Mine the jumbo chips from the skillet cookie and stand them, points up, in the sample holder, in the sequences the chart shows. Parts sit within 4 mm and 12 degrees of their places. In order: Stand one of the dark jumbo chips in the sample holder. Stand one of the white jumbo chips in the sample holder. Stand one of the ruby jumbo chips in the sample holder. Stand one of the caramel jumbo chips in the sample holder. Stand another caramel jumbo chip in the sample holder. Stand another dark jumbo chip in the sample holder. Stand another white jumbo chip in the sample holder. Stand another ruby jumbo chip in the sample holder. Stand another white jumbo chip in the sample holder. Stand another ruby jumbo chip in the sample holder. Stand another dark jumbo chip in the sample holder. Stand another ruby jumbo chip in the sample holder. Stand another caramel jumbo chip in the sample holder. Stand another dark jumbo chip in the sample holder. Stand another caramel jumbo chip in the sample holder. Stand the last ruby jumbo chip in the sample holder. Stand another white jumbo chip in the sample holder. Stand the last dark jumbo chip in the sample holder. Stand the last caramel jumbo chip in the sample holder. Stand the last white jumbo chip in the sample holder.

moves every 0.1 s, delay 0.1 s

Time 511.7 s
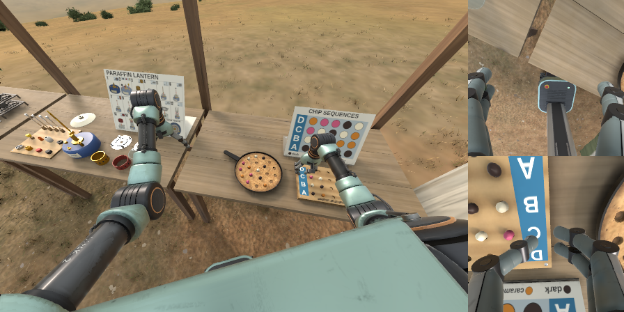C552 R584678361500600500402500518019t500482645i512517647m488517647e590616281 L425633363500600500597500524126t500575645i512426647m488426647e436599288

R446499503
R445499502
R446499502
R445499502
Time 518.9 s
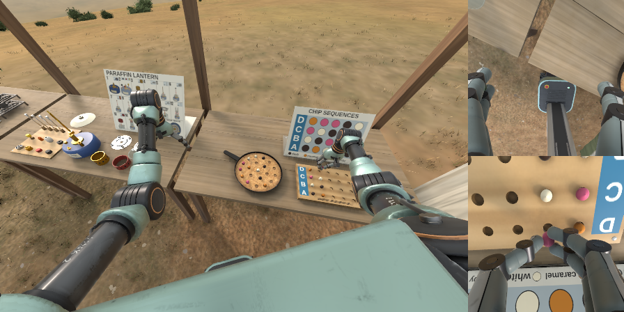C553 R619681371499600500402499518005t500488645i512510646m488511646e594602298 L425633363500600500597500524126t500575645i512426647m488426647e435599288

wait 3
R498498498
R497497498
hold
R499498498
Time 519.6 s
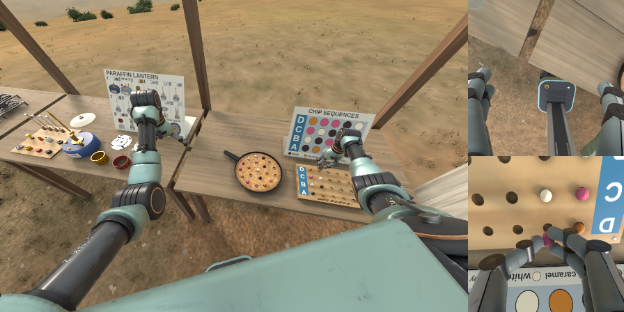C553 R619681371500600500402500518005t500488645i512510646m488511646e594602298 L425633363500600500597500524126t500575645i512426647m488426647e435599288

hold
R500499498
R499502498
R499507498
R499511498
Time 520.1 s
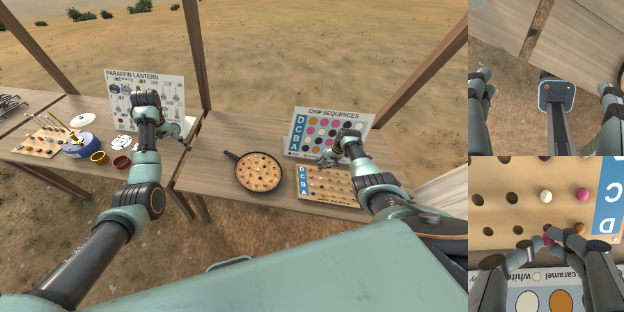C552 R619682371500600500402500518005t500488645i512510646m488511646e594602298 L425633363500600500597500524126t500575645i512426647m488426647e435599288

R499513498
R499511499
R499509499
R499506498
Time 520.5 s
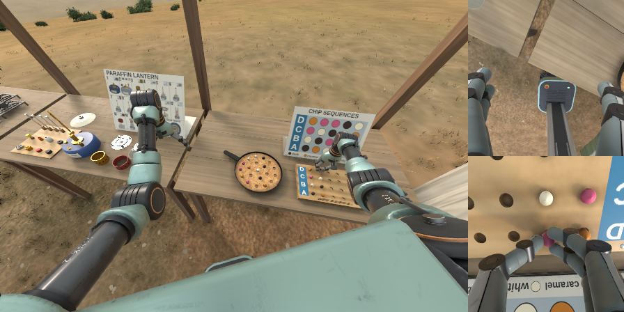C553 R619687371500600500402500518005t500488645i512510646m488511646e591601301 L425633363500600500597500524126t500575645i512426647m488426647e436599288

R498503498
hold
R499499498
hold
